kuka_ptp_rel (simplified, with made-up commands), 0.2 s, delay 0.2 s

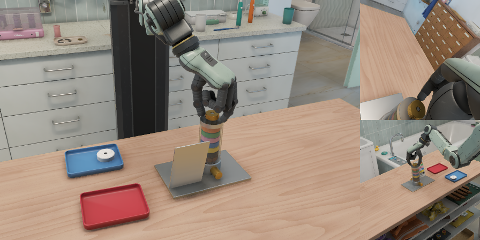R joints 8 38 71 30 -86 -52, 755 17 1025, 0 0 -100, 67 74 0, 23, tips 19 27 148, 20 86 150, 8 52 88, -14 49 79. Torso joints 769. Camera 1489 -292 1438, -84 26 -48, 28 96 3

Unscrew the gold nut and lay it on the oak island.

PTP_REL {A1 -2.71, A2 -2.79, A3 5.04, A4 -10.26, A5 2.33, A6 17.01}
GRIP(22.4)
